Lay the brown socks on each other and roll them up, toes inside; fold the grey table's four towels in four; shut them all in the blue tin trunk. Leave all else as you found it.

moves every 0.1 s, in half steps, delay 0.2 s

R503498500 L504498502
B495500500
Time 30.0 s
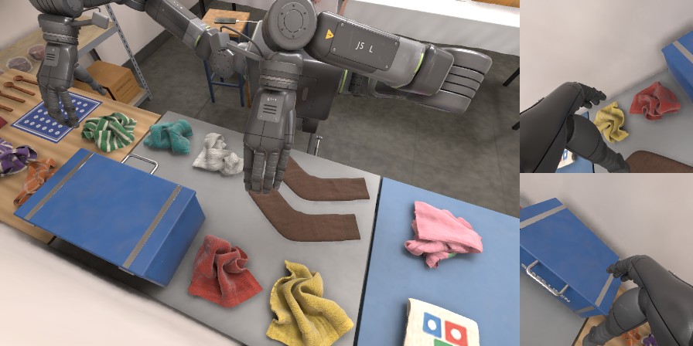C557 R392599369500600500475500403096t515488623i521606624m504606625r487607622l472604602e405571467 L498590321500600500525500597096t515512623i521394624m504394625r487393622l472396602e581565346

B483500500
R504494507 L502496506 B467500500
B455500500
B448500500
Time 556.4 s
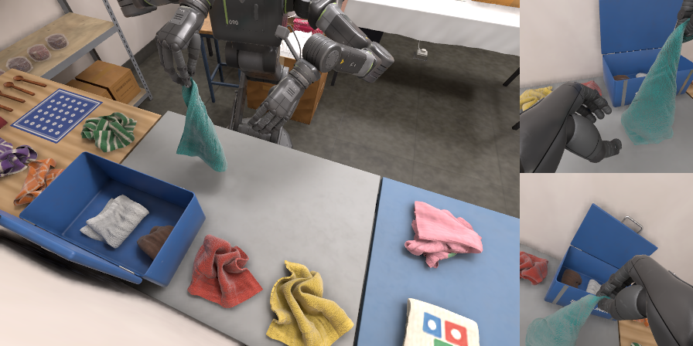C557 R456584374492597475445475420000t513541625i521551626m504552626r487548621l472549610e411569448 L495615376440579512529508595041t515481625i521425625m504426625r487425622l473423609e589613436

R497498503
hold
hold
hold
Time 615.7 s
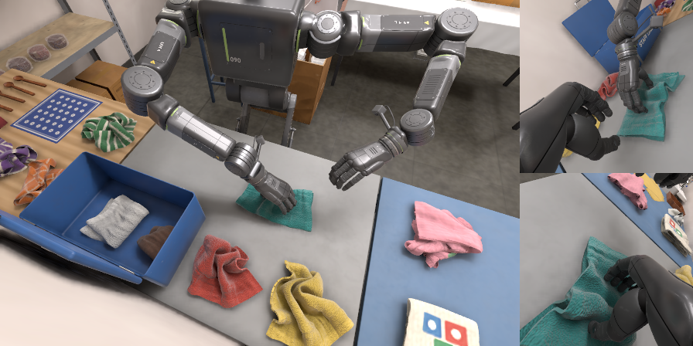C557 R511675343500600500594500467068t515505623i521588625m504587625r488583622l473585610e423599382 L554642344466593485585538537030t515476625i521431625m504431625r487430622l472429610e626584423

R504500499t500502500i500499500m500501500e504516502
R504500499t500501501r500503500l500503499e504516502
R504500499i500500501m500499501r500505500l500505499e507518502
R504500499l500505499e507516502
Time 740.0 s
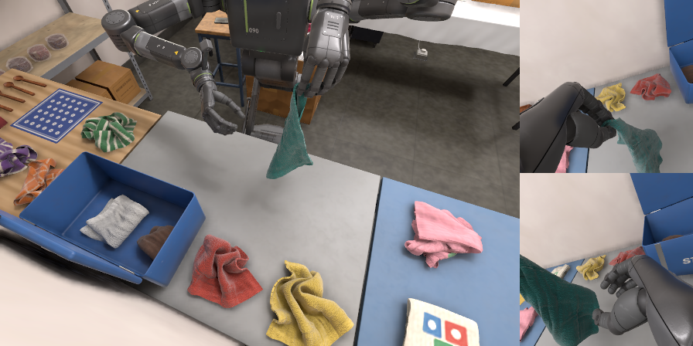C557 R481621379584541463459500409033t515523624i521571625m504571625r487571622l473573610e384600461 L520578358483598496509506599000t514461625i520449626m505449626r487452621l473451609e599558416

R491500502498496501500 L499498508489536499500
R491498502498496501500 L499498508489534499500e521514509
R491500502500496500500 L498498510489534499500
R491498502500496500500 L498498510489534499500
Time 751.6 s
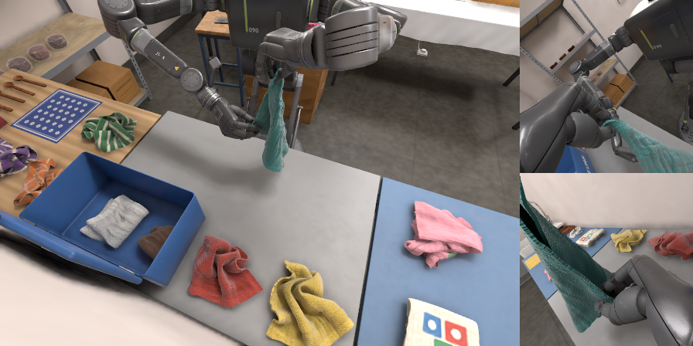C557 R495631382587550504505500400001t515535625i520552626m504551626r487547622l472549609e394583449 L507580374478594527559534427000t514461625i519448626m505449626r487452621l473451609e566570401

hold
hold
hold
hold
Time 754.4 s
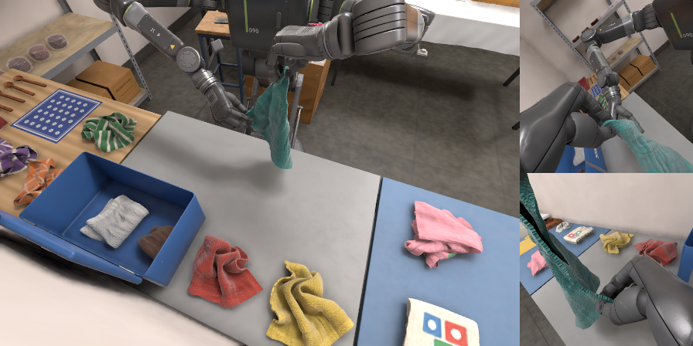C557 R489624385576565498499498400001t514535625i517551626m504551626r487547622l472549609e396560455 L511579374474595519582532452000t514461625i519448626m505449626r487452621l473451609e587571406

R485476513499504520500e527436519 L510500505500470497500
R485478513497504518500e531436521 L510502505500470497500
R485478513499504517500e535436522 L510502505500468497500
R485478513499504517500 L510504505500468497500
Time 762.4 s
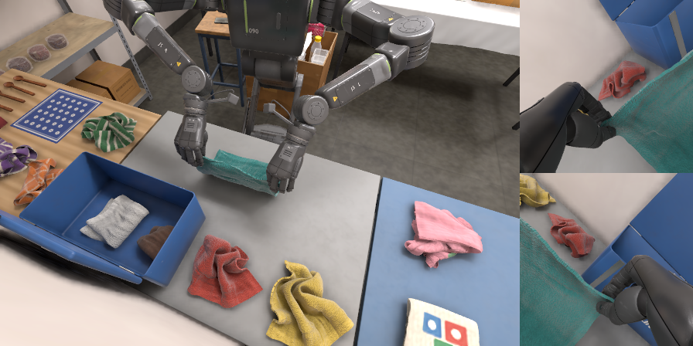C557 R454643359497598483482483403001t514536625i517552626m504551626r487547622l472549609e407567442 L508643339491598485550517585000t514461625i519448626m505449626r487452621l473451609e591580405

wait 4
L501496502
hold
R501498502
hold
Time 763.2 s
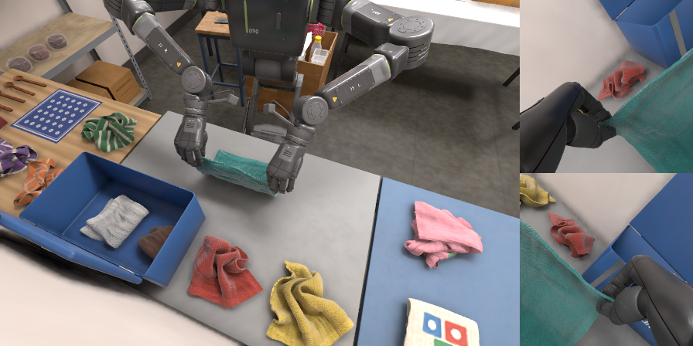C557 R453643359497598483482483403001t514536625i517552626m504551626r487547622l472549609e407567442 L508644339491598485550517585000t514461625i519448626m505449626r487452621l473451609e591580405

L500498503
hold
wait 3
R501500507 L501500507502500499500
R500504513503500500500 L502504511
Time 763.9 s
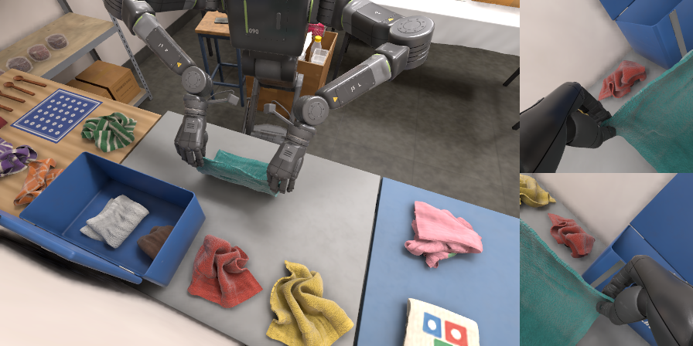C557 R454643359497598483482482403001t514536625i517552626m504551626r487547622l472549609e407568442 L508643339491598485550517585000t514461625i519448626m505449626r487452621l473451609e591580405

R503510521507500499500 L504508520505500496500
R505514527507500499500 L505514527507500496500
R506518532507500499500 L506518532507500496500e504500502
R506520534506500498500 L507522536e504500502
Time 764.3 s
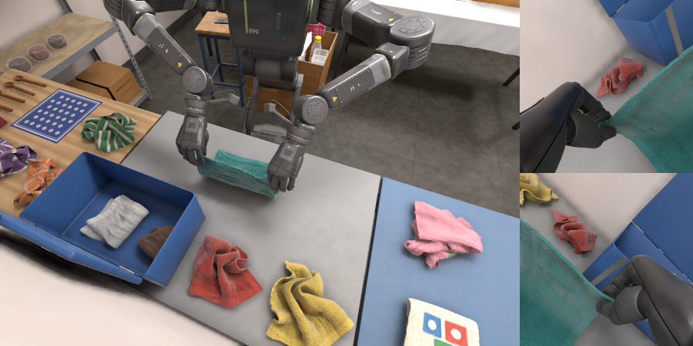C557 R454645362498599486482486403001t514536625i517552626m504551626r487547622l472549609e407568442 L509645342493599488550514585000t514461625i519448626m505449626r487452621l473451609e592580406

R507522536502500499500 L509522535e512504505
R507524536496500501500 L509522535497500503500
R509528538490500503500 L510526536491500505500
R507528536484500503500 L509526535485500507500
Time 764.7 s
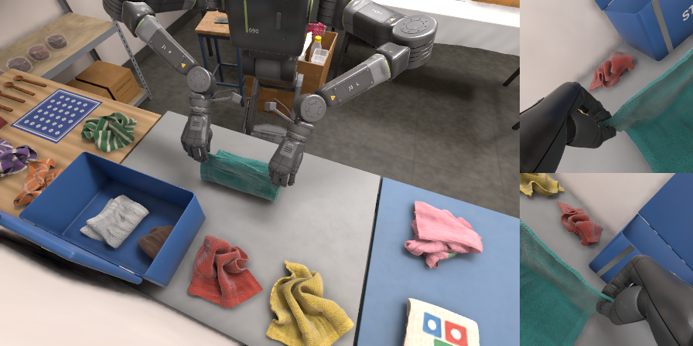C557 R456650368498599488482488402001t514536625i517552626m504551626r487547622l472549609e405569443 L510650348494599490550512586000t514461625i519448626m505449626r487452621l473451609e593580406

R507526536481500503500 L509528535484500509500
R506526534484500503500e493528498 L509526535487500509500
R507528533484500503500e502526493 L509526535487498509500
R510528533484500503500e498534494 L509528535487500509500
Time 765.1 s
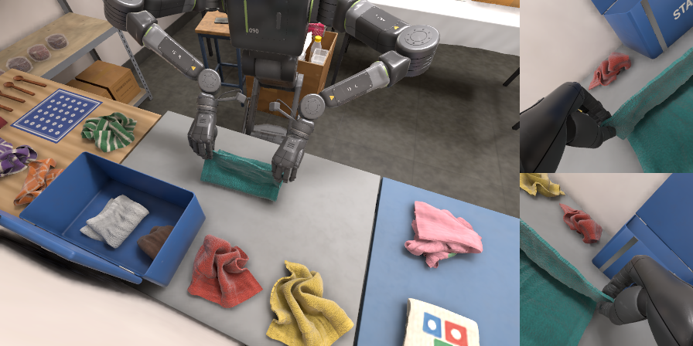C557 R457655375496597477483477404001t514536625i517552626m504551626r487547622l472549609e403574443 L512656355489597480549523584000t514461625i519448626m505449626r487452621l473451609e600587409

R510530533484500503500e490552498 L509528532487500509500
R507530533486500502500e489562502 L510530531487500506500
R506530532486500502500e491558502 L509528532487500506500
R509530532486500502500 L509530532488500508500
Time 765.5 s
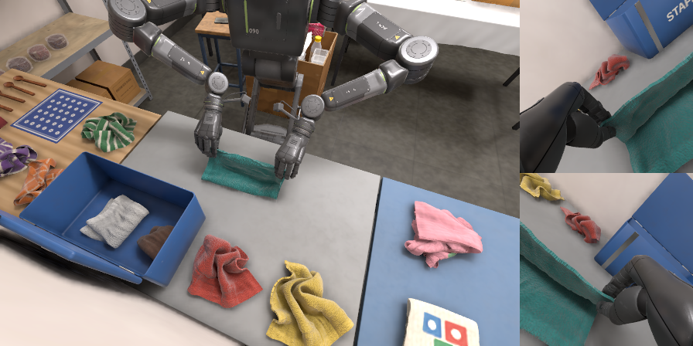C557 R459662381494594466483465408000t514536625i517552626m504551626r487547622l472549609e402585442 L514662361483594470547534581000t514461625i519448626m505449626r487452621l473451609e606598413

R508532530485500505500e502556499 L509532532488500508500
R509530529487500503500e497562505 L509530529488500508500
R507530526487500503500 L509530526488500508500
R507528523489500502500 L508528525490500506500
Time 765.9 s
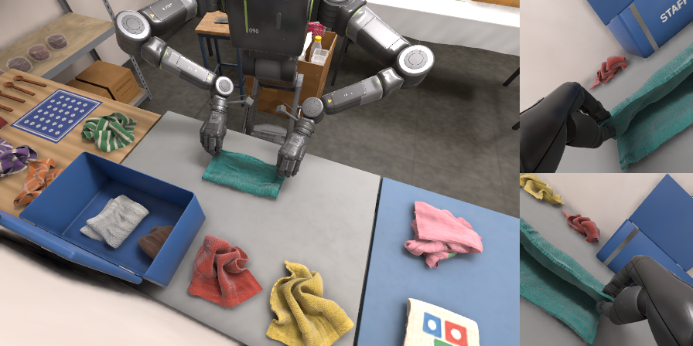C557 R461668386492590458484457411000t514536625i517552626m504551626r487547622l472549609e402593442 L515668367479591463545542578000t514461625i519448626m505449626r487452621l473451609e609605417

R506522519490500501500 L506520519493500504500
R503514513e500530506 L503512510494500502500
R501506507497500500500e498520507 L501506504
hold
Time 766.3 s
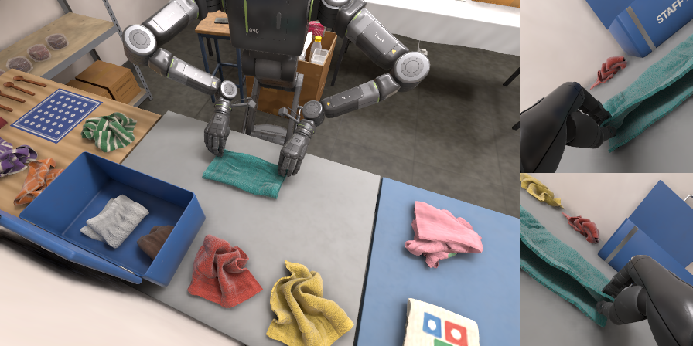C557 R462673390492587451485450415000t514536625i517552626m504551626r487547622l472549609e402603443 L517673370475587458544549576000t514461625i519448626m505449626r487452621l473451609e611611420

hold
L500498503
hold
Rt503522492i503486495m500493496r500502500l500502500 Lt503478491i501512495m500506496r500499501l499498500
Rt502510496i504496498m500502498r500508500l499507500 Lt502491496i501502498m500498498r500492501l499495500
R498498501t501497499i502509500m500511499r499515500l499517501 Lt501506499i501491500m500489500r499483502l499486501
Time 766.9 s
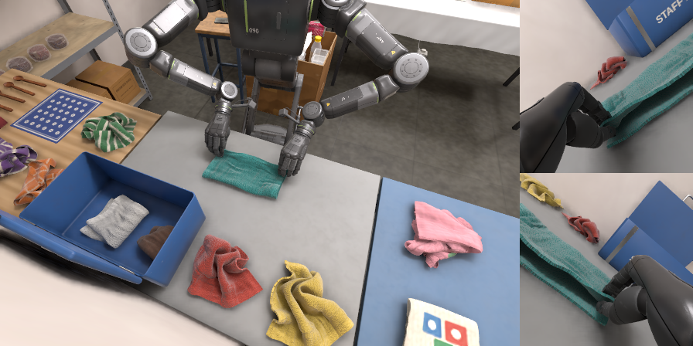C557 R462674390492587451485450415000t514536625i517552626m504551626r487547622l472549609e402605444 L517674371475587457543550575000t514461625i519448626m505449626r487452621l473451609e611612421

Rt500492500i501514500m501512500r500517501l500518500 Lt500511500i500486501m500488500r500488500l500484500
Rt500491500i501513499m500511500r500511500l502507499 L498498501t500513500i500487499m500489500r501492499l501489500
Rt500494500i501508499m500505500l501504499 Lt500508500i500494499m500495499r501495499l501494499
Rt500497500i500502500 Lt500503500
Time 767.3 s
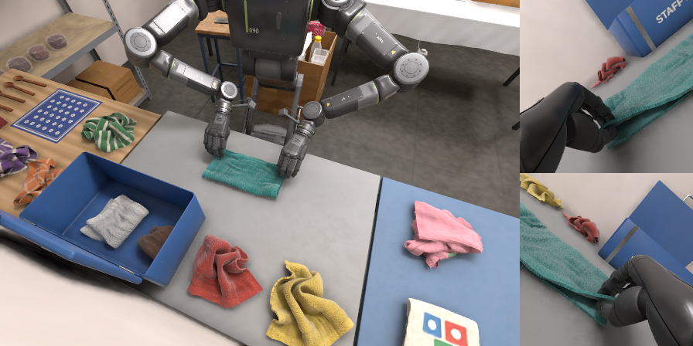C557 R462674390492587451485450415011t515534624i520558626m504561625r487561622l471564610e402605444 L517674370475587457543550575010t515465624i521440626m504439626r487439623l471438610e611612421

Li500501500r500498500
Rt500498501 L498498501
R500498500t500498501 L497496500
R499496498 L497496497t501502500
L497496497
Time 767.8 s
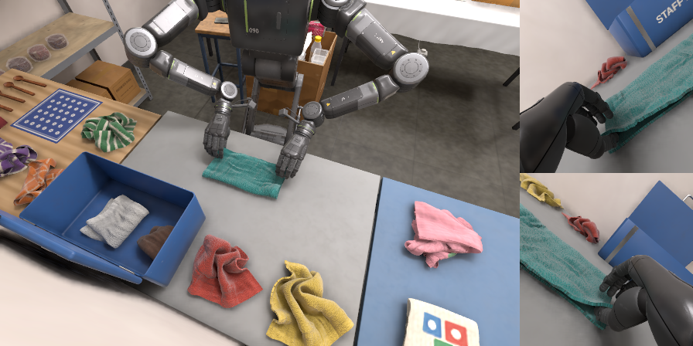C557 R462673390492587451484450415022t515529624i521566626m504566625r487566622l472568609e402605444 L517674370475587457543550575022t515471624i521435625m504434625r488434622l472433609e611612421

R499496498t500498500 L497496497t501501501m500500501
L497496497t500501501
R499496498 L496496495
R499496498 L496496495
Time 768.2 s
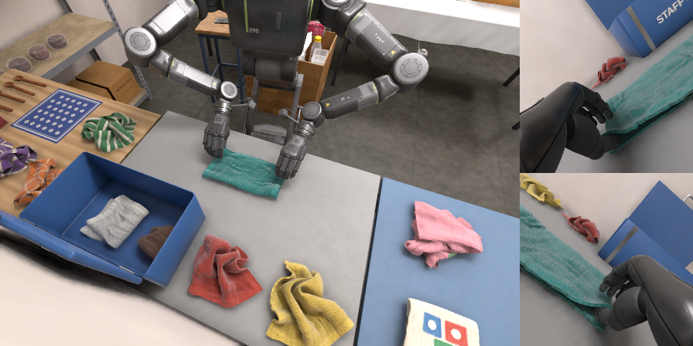C557 R462673390492587451485450415023t515528625i521565626m504566625r487566622l472568609e402605444 L516673370475587457543550575023t515473624i521435625m504434625r488434622l472433609e611612420

R499496498 L497496497t500499500
R499496498t500501500 L497496497
R499496498 L497496497
R499496498 L496496498
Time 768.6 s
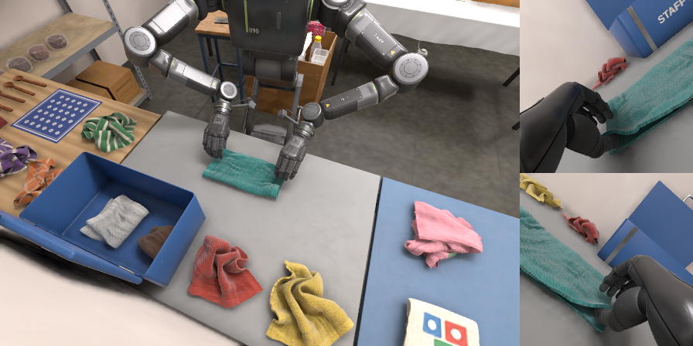C557 R462673389492587451484450415024t515527625i521565626m504566625r487566622l472568609e402605444 L516673368475587457543550575023t515473625i521435625m504434626r488434622l472433609e610612420

Rt500501500 L497496500
hold
R500496506 L501494504
R500496513 L504494507
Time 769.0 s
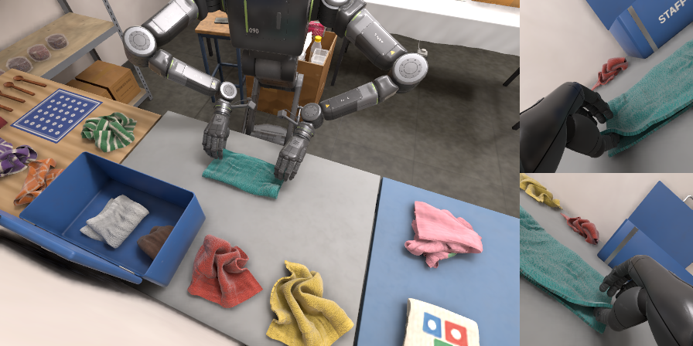C557 R462673388492587451484450415023t515528625i521565626m504566625r487566622l472568609e402604444 L515673368475587457543550575023t516472625i521435625m504434626r488434622l472433609e610612419

R502496517 L506496513
R503498521 L510498518e510494505
R503498521 L511498519
R504498523 L511496519
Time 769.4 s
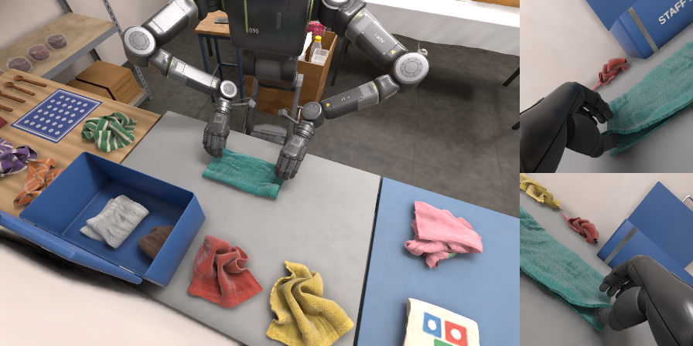C557 R462672390492587451485450415022t515528625i521565626m504566625r487566622l472568609e401605444 L516672369475587457543550575022t516472625i521435625m504434626r488434622l472433609e611612420

R503494521 L510494521
R503492521e502496499 L509492519
R501486520 L509486516
R502478517 L507480515
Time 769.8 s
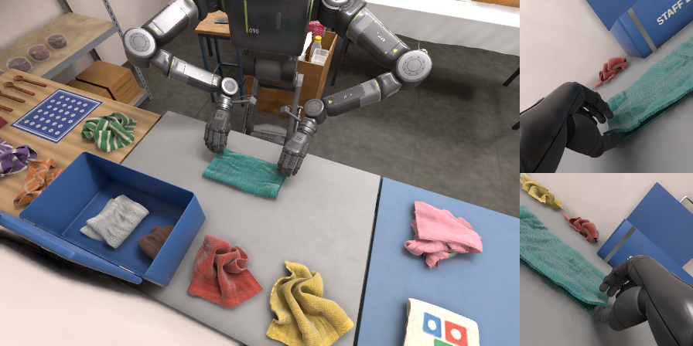C557 R463672394492587451484450415022t515528625i521565626m504566625r487566622l472568609e401606445 L518672372475587457543550575022t516472625i521435625m504434626r488434622l472433609e613611422

R500474516 L509474513
R500472516 L508472512
R499476511 L506474510
R499482508 L504480507
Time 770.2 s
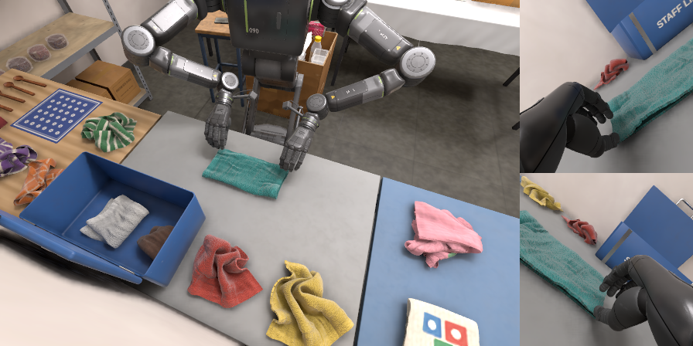C557 R463668398492587451485450415022t515528625i521565626m504566625r487566622l472568609e400604445 L520669375475587457543550575022t516472625i521435625m504434626r488434622l472433609e616609424

R498488504 L501488504
hold
hold
hold
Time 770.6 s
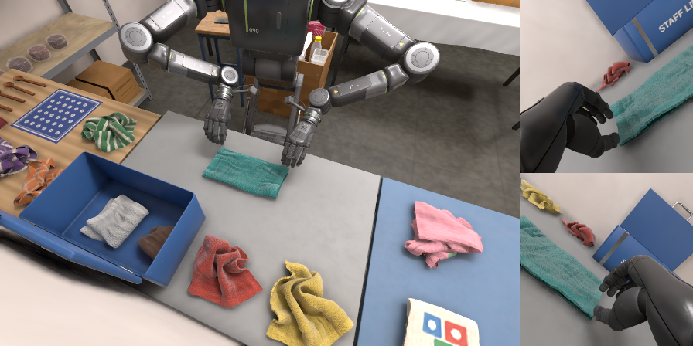C557 R463665399492587451485450415022t515528625i521565626m504566625r487566622l472568609e399602445 L521665376475587457543550575022t516472625i521435625m504434626r488434622l472433609e617607425

hold
R501496502501496502500t500498500i500502500m500502500r501502500l500502500 L500496497502504499500t499502499i500498500m500498499r500498500l500497500
R504494499503492500500t500492500i500508500m500508500r501508500l500508500 L502492490503510497500t499507499i500493500m500493499r500493500l500493500
R509490495506484500500t500491500i500508500m500508500r500508500l500508500e491470502 L503488479503518495500m500494500
R511486491508478501500t500494500m500506500 L503486473505524493500t500504500
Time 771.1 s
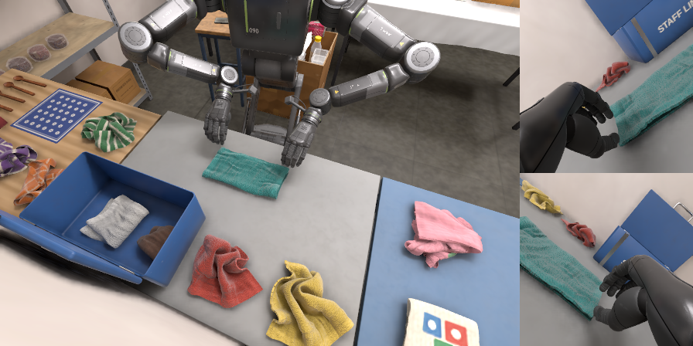C557 R463664399492587451486450414025t515527625i521567626m504567625r488567622l472569609e399602445 L521665376475587458545549575025t515473624i521434625m504433625r488433622l472431609e618607425

R514482488511474501500 L504484468508530491500
R515482487511472501500r500501500l500501500 L505482466509534489500
R515480487511470501500 L504480465508534491500e490436482
R515482487513472502500 L503480466508534491500e475422471
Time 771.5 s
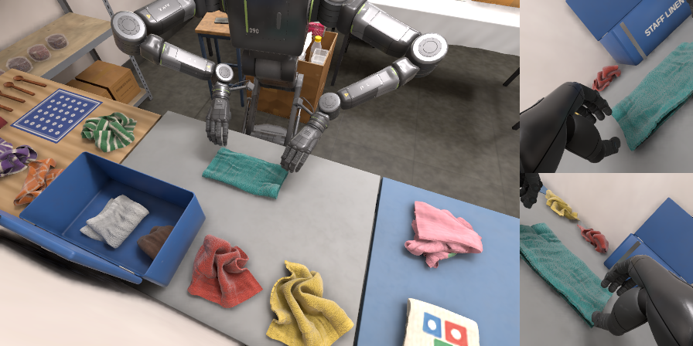C557 R467662397500590457503457410040t515520625i521574626m504574625r487575622l472576609e396593447 L522662369473591468563542566036t515479624i521428625m504428625r488427622l472426609e619598425

R515480487513472502500 L503480463508534491500e462412465
R516482488511470501500 L503480463508534491500
R515480487511470501500 L504478465508532491500
R518482487511470501500e508454501 L504478465506532489500
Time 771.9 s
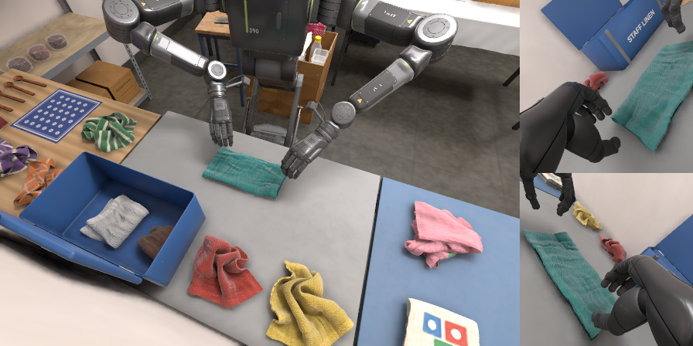C557 R470659394505593464519464409040t515519625i521574626m504574625r487575622l472577609e394586448 L523659363472594479577535553036t515479624i521428625m504428625r488427622l472426609e615586420

R523484483513470502500e518450493 L501484467506532489500e436450468
R531490481511470504500e530454482 L495490473505532488500e444476472
R540494476510468505500 L489496478505532488500e445494470
R547500475509468508500 L483500480502530487500e448506471
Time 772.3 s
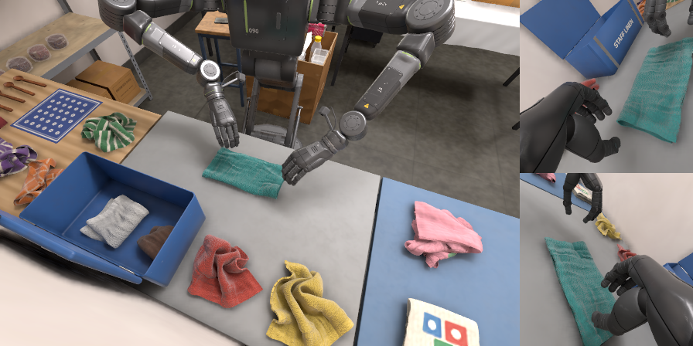C557 R474656391510596474539472412040t515519625i521574626m504574625r487575622l472577609e395577449 L524656356475596489590527535036t515479624i521428625m504428625r488427622l472426609e603571413

R550502473509466508500 L479502481501530489500e452516472
R552502474508466509500 L478504484498530489500e455522473
R552502474507466508500 L478502484498530489500e454524477
R553502473508466509500 L480502483501530489500e449530475
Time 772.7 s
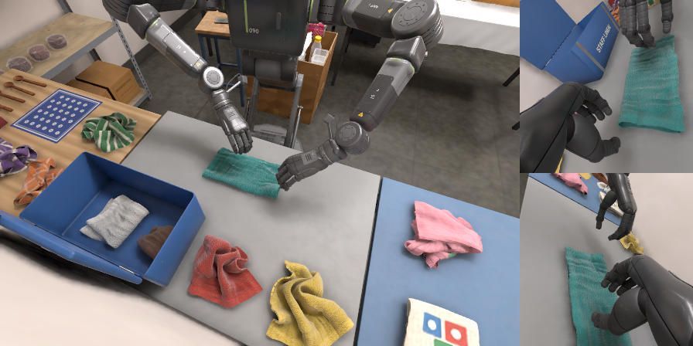C557 R485657385510598484562482424040t515519625i521574626m504574625r487575622l472577609e411566441 L520657351483598496598518512036t515479624i521428625m504428625r488427622l472426609e590573407

R552502471508466509500 L479502481501530489500e448536476
R552500471508466509500 L479504481498530489500e446538478
R553502473508466506500 L479504481498530489500e441540480
R552502474508468506500e585508479 L478502484500530487500e437542483
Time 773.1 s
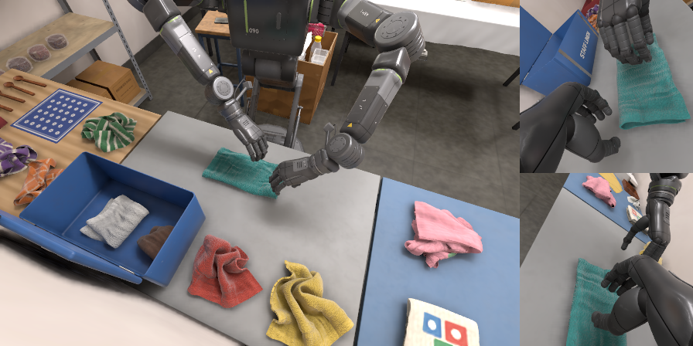C557 R496658379506599492580490441040t515519625i521574626m504574625r487575622l472577609e432558434 L517658347490600499599510491036t515479624i521428625m504428625r488427622l472426609e580579402

R547502475507468508500e568524481 L480502486501528489500e433544486
R541504480507472508500e554534483 L481504487499526490500e433544489
R532500485505478506500e539528487 L485500489499520493500
R522500492504486505500e525526489 L489500496499512496500
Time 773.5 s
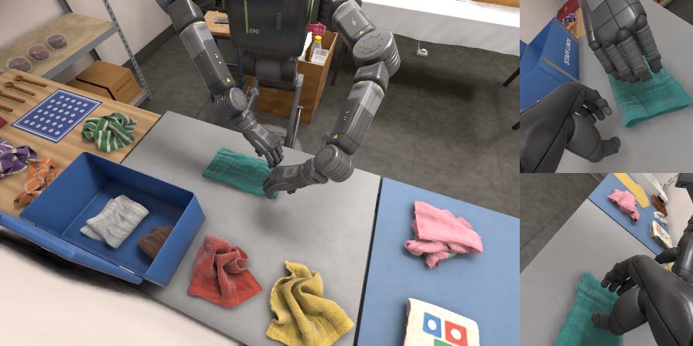C557 R505659375503600497590497457040t515519625i521574626m504574625r487575622l472577609e445560432 L514659344497600500596503473036t515479624i521428625m504428625r488427622l472426609e571585399

R510498497e510516494 L494496500500506497500
R504498502500498500500e503508497
Re503504497
hold
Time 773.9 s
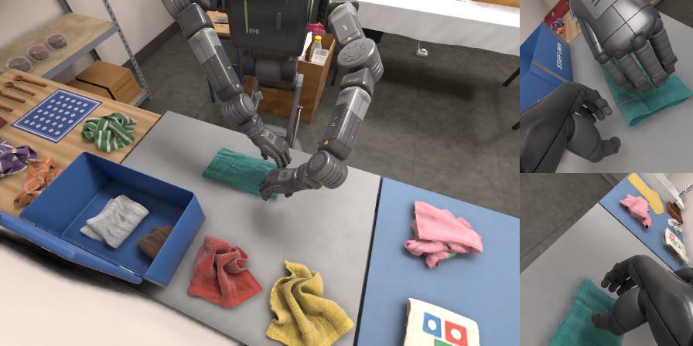C557 R509659373500600500594500465040t515519625i521574626m504574625r487575622l472577609e451564430 L512659342500600500594500465036t515479624i521428625m504428625r488427622l472426609e562590398

hold
hold
R503504500 L497504508500500503500
R510512499 L496512514
R519526497501502504500e518528493 L494524521502502506500
